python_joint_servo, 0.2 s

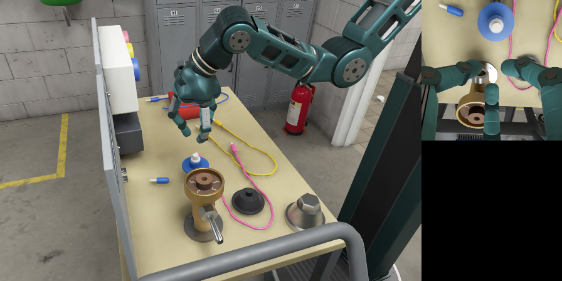R joints 6 28 88 -16 -79 -158, 580 -81 181, 0 0 -100, -86 50 0, 26, tips 0 -22 152, 18 11 153, -18 10 153. Torso joints 817. Camera 781 454 583, -32 -73 -60, -92 39 3
arm.servo_j([0.103, 0.491, 1.539, -0.271, -1.386, -2.755])
arm.gripper.move(0.026)
arm.move_thumb(0.000, -0.022, 0.152)
arm.move_index(0.018, 0.011, 0.153)
arm.move_middle(-0.018, 0.010, 0.153)
torso.move(0.817)

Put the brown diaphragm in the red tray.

arm.servo_j([-0.016, 0.534, 1.500, -0.341, -1.423, -2.655])
arm.gripper.move(0.038)
arm.move_thumb(0.000, -0.027, 0.152)
arm.move_index(0.024, 0.014, 0.153)
arm.move_middle(-0.023, 0.013, 0.153)
